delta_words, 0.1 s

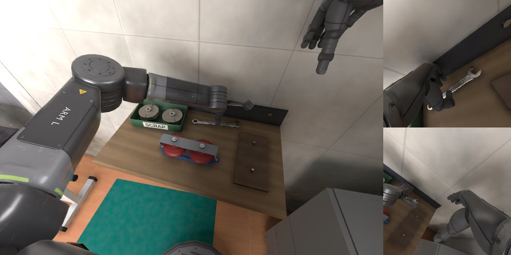R 247 151 341, 0 100 0, 24 0 97, 96, tips 15 -12 123, 21 106 124, 4 106 125, -13 107 122, -28 104 102. L 105 497 512, 1 100 6, -21 6 -97, 16, tips 17 -25 107, 17 -67 108, 6 -43 74, -10 -40 66, -21 -39 60. Base. Head 14 46. Camera 1415, -2 73 68, 100 2 0

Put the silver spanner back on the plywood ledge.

R right 0 L left 6 up 50 near 20 tipaway 0 close 1t500499500i500500499m500500500r500500500l500500500 B500500500
